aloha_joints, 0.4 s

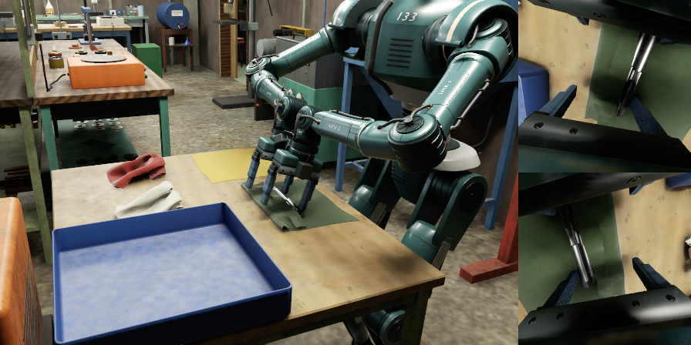R joints 60 28 -92 111 42 -84 -4, 401 -62 32, 30 -1 -95, 95 1 30, 96. L joints 60 25 -91 109 41 -85 -4, 406 45 34, 32 0 -95, -95 1 -32, 97. Torso joints 434. Base. Camera 873 958 518, -37 -85 -37, -92 40 2
[1.040, 0.438, -1.590, 1.903, 0.715, -1.475, -0.065, 0.88, 1.042, 0.486, -1.600, 1.937, 0.726, -1.470, -0.066, 0.87, 0.434, 0.000, 0.000, 0.000]

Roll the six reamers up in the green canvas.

[1.041, 0.439, -1.587, 1.889, 0.717, -1.464, -0.075, 0.88, 1.047, 0.484, -1.597, 1.923, 0.733, -1.461, -0.085, 0.87, 0.434, 0.000, 0.000, 0.000]
